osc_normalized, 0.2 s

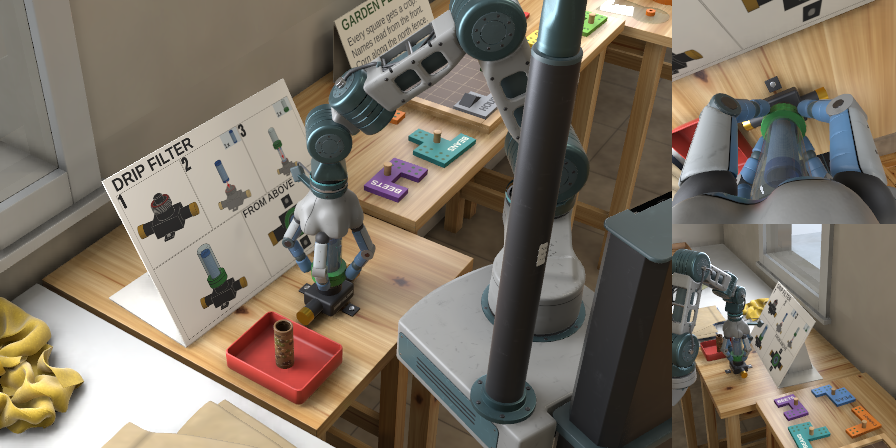R 349 186 76, 0 0 -100, -71 -71 0, 56, tips 0 -38 158, 38 0 158, 0 37 158, -38 0 158. Base. Camera -688 839 1099, 67 -43 -61, -54 -84 0

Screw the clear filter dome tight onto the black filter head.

[0.001, 0.002, 0.000, -0.001, 0.000, -0.194, 0.50, 0.000, 0.028, -0.006, -0.034, 0.000, -0.009, 0.000, -0.017, -0.010, 0.032, 0.000, -0.009, 0.000, 0.000, 0.000]
